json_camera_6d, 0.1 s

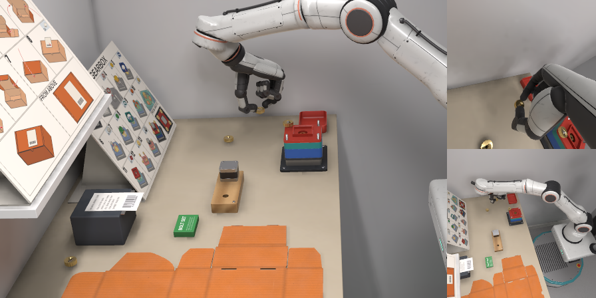R 102 -103 2006, 10 89 45, 86 -31 41, 7, tips 24 46 155, 25 85 157, 9 64 89, -14 61 80, -31 59 72. Base. Camera 1677, -9 -89 -44
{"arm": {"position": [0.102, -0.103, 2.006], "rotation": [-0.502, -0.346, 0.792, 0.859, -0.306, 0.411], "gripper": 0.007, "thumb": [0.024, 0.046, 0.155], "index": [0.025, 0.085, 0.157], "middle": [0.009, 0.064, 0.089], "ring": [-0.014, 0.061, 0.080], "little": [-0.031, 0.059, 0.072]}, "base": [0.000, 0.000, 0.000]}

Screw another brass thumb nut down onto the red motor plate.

{"arm": {"position": [0.125, -0.117, 1.971], "rotation": [-0.596, -0.310, 0.741, 0.796, -0.344, 0.498], "gripper": 0.000, "thumb": [0.024, 0.052, 0.152], "index": [0.026, 0.078, 0.154], "middle": [0.009, 0.064, 0.089], "ring": [-0.014, 0.061, 0.080], "little": [-0.030, 0.059, 0.072]}, "base": [0.000, 0.000, 0.000]}
